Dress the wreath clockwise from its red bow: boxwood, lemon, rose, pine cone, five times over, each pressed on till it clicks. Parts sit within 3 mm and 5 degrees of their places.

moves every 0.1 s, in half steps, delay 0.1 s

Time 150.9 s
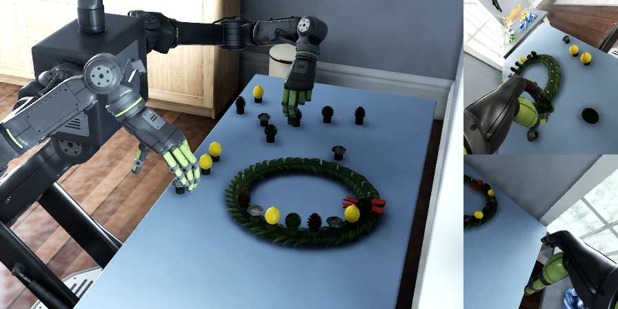C530 R468676538500600500595500469096t515488623i521606624m504606625r487607622l472604602e382668533 L541716686500600500536500593028t515475624i523432625m506432625r490457556l478458551e501689756

L441498396500520500500t502474491i499513496m500513495
L439498394500522502500e533506426
L439498394500522500500t502474492i498514496e531502420
L439498396498522500500e525506416
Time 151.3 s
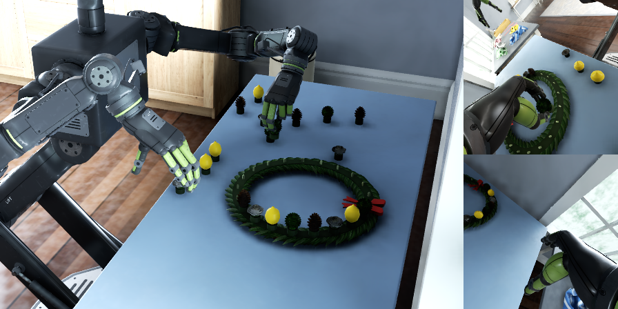C530 R468676538500600500595500469096t515488623i521606624m504606625r487607622l472604602e382669533 L527716662500600500550500586028t515475624i524432625m506432625r490457556l478458551e508691742

L439498396498522500500e521504410
L441498398500520500500
L445502406500520500500
L451504416498522500500
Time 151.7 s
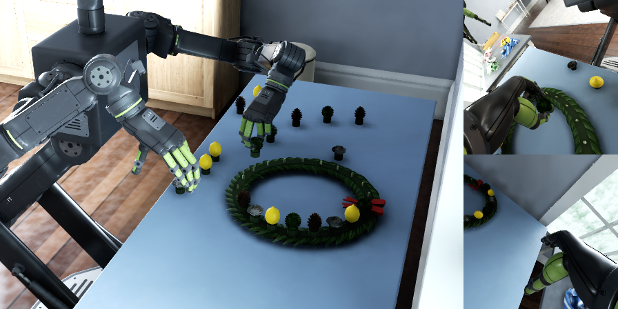C530 R468676538500600500595500469096t515488623i521606624m504606625r487607622l472604602e382669533 L514716638500600501564499577028t515475624i524432625m506432625r490457556l478458551e513692721

L461512432498520500500t501473491
L470518450498518500500
L480520472498514500500
L490520488498508500500
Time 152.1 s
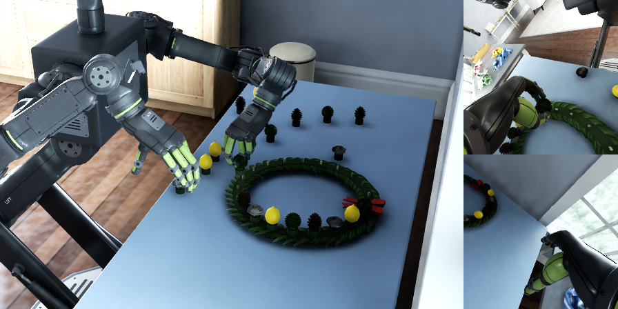C530 R468676537500600500595500469096t515488623i521606624m504606625r487607622l472604602e382669533 L505719622500600500575500566028t514475624i524432625m506432625r490457556l478458551e513692704

hold
L498502502
hold
hold
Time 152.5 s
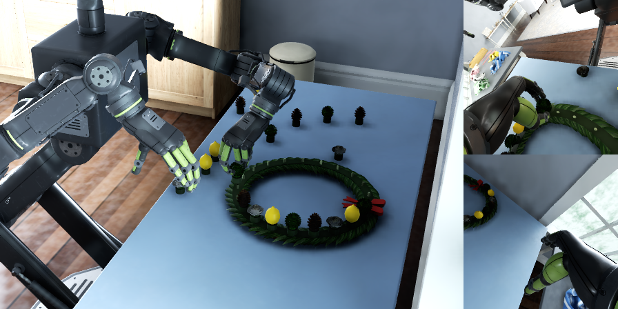C530 R468676538500600500595500469096t515488623i521606624m504606625r487607622l472604602e382669533 L504722620500600500578500563028t514475624i524432625m506432625r490457556l478458551e512694702

hold
hold
L500498504
hold
L500498504
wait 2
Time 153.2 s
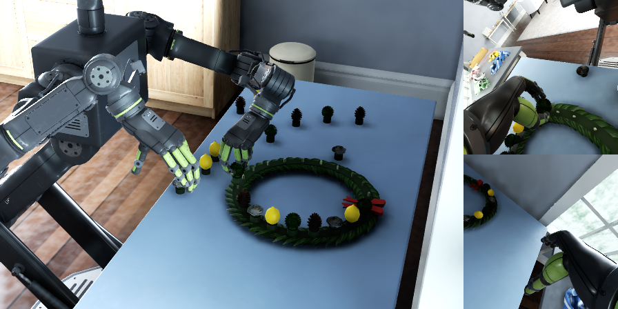C530 R468676538500600500595500469096t515488623i521606624m504606625r487607622l472604602e382669533 L504722620500600500578500563028t514475624i524432625m506432625r490457556l478458551e512694703

hold
L500516504
L500534504
L500538504
L500534502
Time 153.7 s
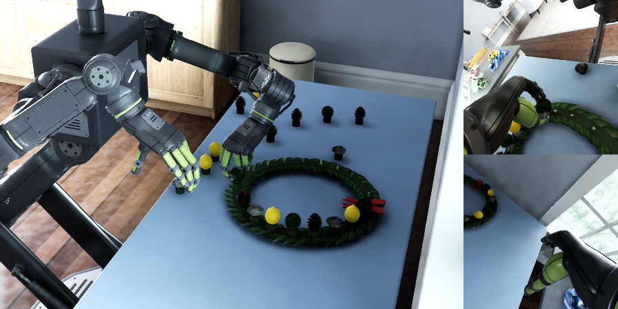C530 R468676538500600500595500469096t515488623i521606624m504606625r487607622l472604602e382669533 L504727620500600500578500563028t514475624i524432625m506432625r490457556l478458551e512696703

L500526502
L500520502t503473491m500514494
L500516502e500500502
L498514502
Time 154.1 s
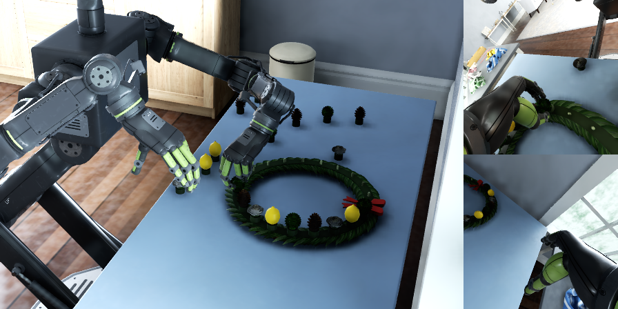C530 R468676538500600500595500469096t515488623i521606624m504606625r487607622l472604602e382669533 L505733620500600500578500563028t514475624i524432625m506432625r490457556l478458551e511699704

L498506502
hold
hold
hold
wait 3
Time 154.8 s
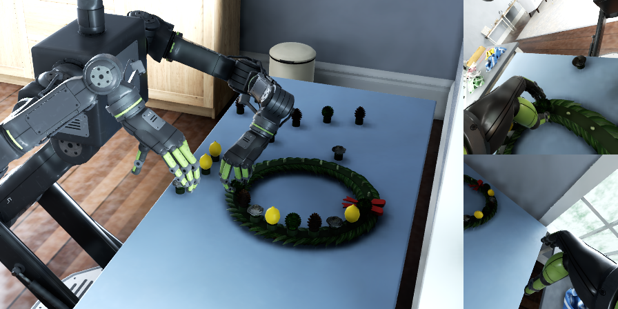C530 R468676538500600500595500469096t515488623i521606624m504606625r487607622l472604602e382669533 L505734620500600500578500563028t515475624i524432625m507433625r490457556l478458551e511699704

hold
L498510502t503470490i498515496m499515494
L498520502t503469489
L498524502
L498528502
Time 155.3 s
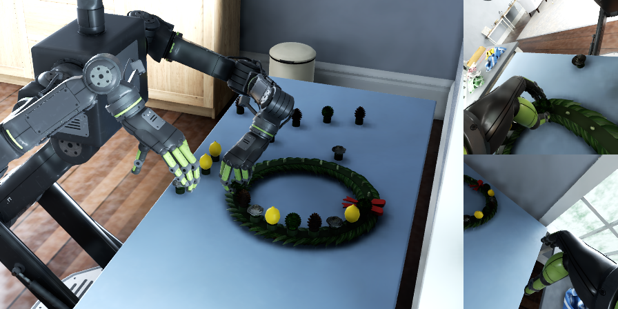C530 R468676538500600500595500469096t515488623i521606624m504606625r487607622l472604602e382669533 L505735620500600499578500563027t515476624i523433625m506433624r490457556l478458551e510700704

L498528502t504468489i498513496
L498528502
hold
hold
L498510502t502483496i499507498m500507498
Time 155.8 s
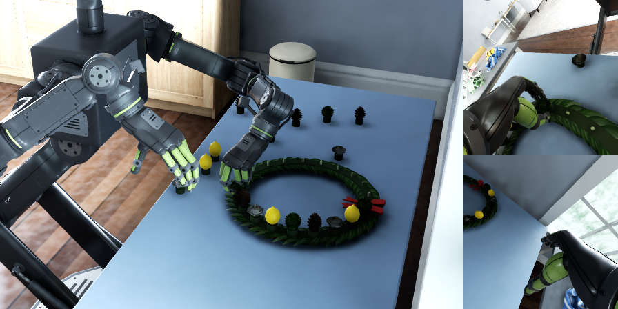C530 R468676538500600500595500469096t515488623i521606624m504606625r487607622l472604602e382669533 L504736620501600499578500563027t514476624i523434624m506434623r490457556l478458551e510700704

L498498502t500499500i500500501m500500501
L498498502t500502500i500498500m500498500
L498496504t500503500i500496500m500496500
L498490504t500504500i500493500m500493500r500501502l500501501
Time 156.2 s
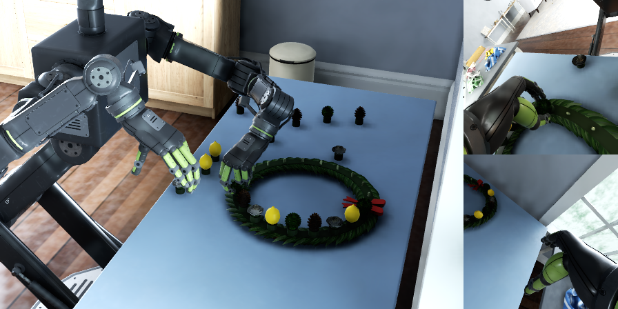C530 R468676537500600501595500469096t515488623i521606624m504606625r487607622l472604602e382669533 L504736620500600500578500563032t514479624i523432625m506433624r490457556l478458551e510700704

L498480504m500493501r500504503l500501504
L500464502t501502500r500501505l500501503
L498450506t501500500r500501503l501501505
L490438522i500499500r500500506l500500503
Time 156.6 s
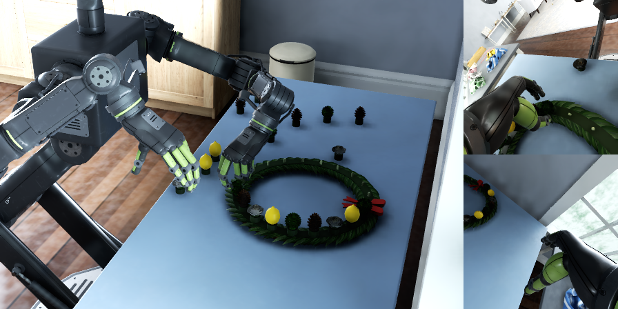C530 R468676538500600500595500469096t515488623i521606624m504606625r487607622l472604602e382669533 L504730620500600500578500563042t515482624i523426625m506425625r490459560l478460554e511699704

L478438544r500501505l500500503
L463454570r500501505l500500502
L453476592r500500502
L449492602r500500501e493506594
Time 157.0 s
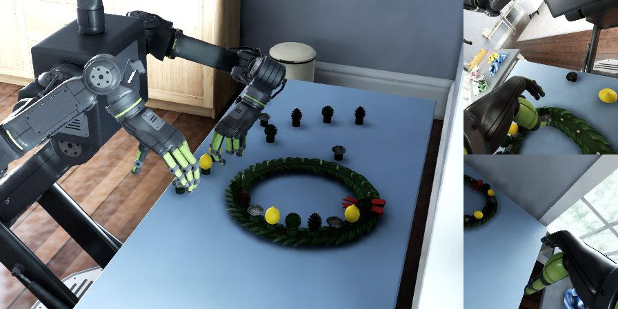C530 R468676538500600500595500469096t515488623i521606624m504606625r487607622l472604602e382669533 L498719632500600499577500563042t515482624i523425625m506425625r490460565l478460558e513695712

L449504602l501500501
L451514594
L457520582502500500500l500501501
L468526564l500501501
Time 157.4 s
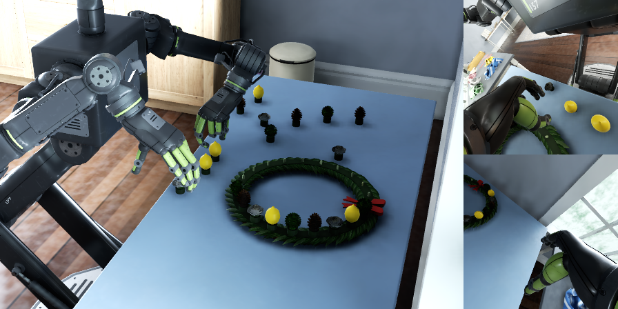C530 R468676538500600500595500469096t515488623i521606624m504606625r487607622l472604602e382669533 L488720653500600499577500563042t515482624i523425625m506425625r490460566l479460559e509697733

L476530546
L486528526
L496522512
L500512504
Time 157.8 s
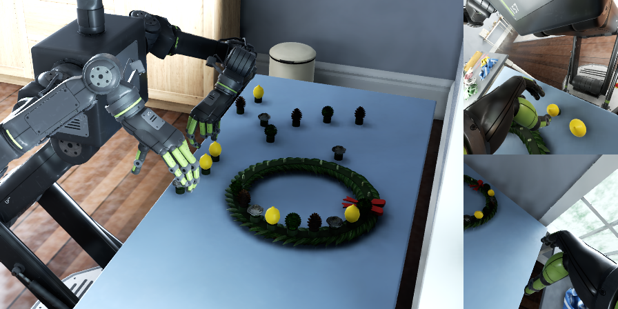C530 R468676538500600500595500469096t515488623i521606624m504606625r487607622l472604602e382669533 L483726661500600500578500563042t515482624i523425625m506425625r490460566l479461560e504700744

L500504502
hold
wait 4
L502500502
hold
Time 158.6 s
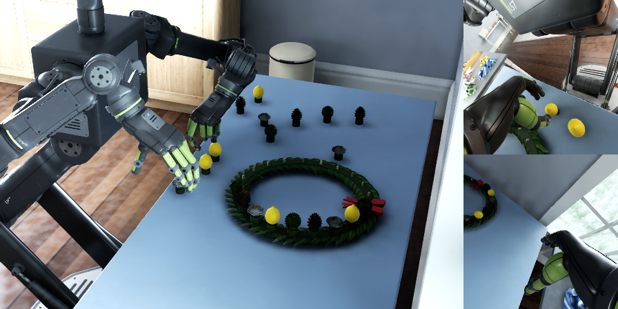C530 R468676538500600500595500469096t515488623i521606624m504606625r487607622l472604602e382669533 L483728661500600500578500563042t515482624i523425625m506425625r490460566l479461560e504701744

hold
hold
L500514500
L500532496t500499500
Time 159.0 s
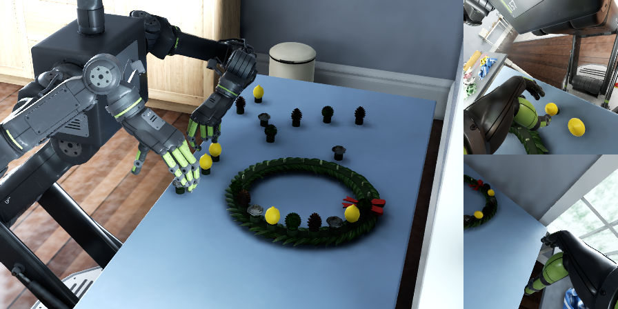C530 R468676538500600500595500469096t515488623i521606624m504606625r487607622l472604602e382669533 L484728661500600500577500563042t515482624i523425625m506425625r490460566l479461560e504701744

L500542496t500492499i500503500m500503500r500500499l500500499
L500544500t500495500i500504500m500504500r499500500l501500500
L500534502t500495500i500504500m500504500r500500501
L500520502t500497500i500504500m500504500r500500501
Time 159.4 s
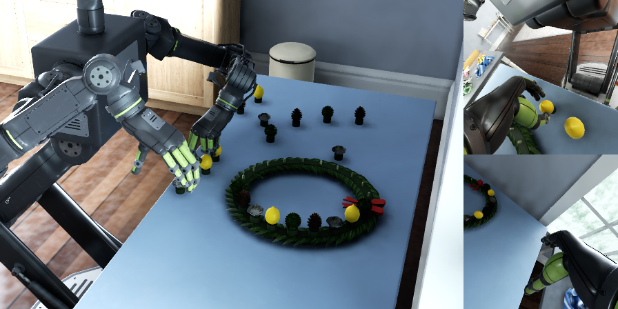C530 R468676538500600500595500469096t515488623i521606624m504606625r487607622l472604602e382669533 L484738660500600500578500563034t515477624i523428625m506428625r490460566l479461559e502705745

L500510502t500497500i500504500m500504500
L500502502t500497500i500504500m500504500
Lt499500500i500504500m500501500
Li501500500
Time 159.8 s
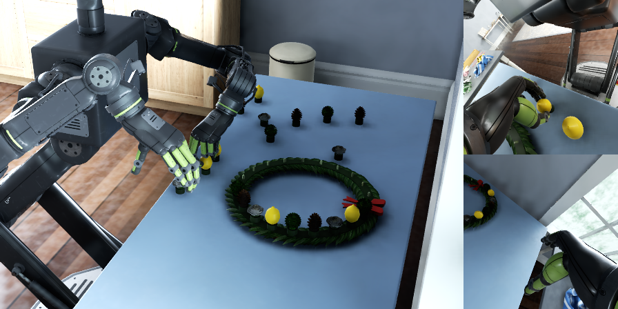C530 R468676538500600500595500469096t515488623i521606624m504606625r487607622l472604602e382669533 L484739660500600500578500563028t515475624i523432625m506432625r490460566l479461560e501706745

Lt501489498i500504499m500504499r500500498l500500499
Lt503477493i499509497m500510496r500500497l500500497
Lt503472490i498513496m500513495
L500498502t503475491r500500497l501500497
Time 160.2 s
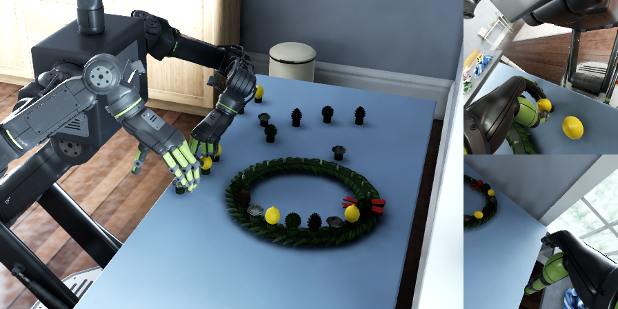C530 R468676538500600500595500469096t515488623i521606624m504606625r487607622l472604602e382669533 L484739660500600500578500563024t515472624i524433625m506432625r490460564l479461558e501706745

L500488502t502475491i498514496m500514495r500500497l501499497
L500476502
L498466502m499515494r500500497l500500498
L498462502r500500497l500500498
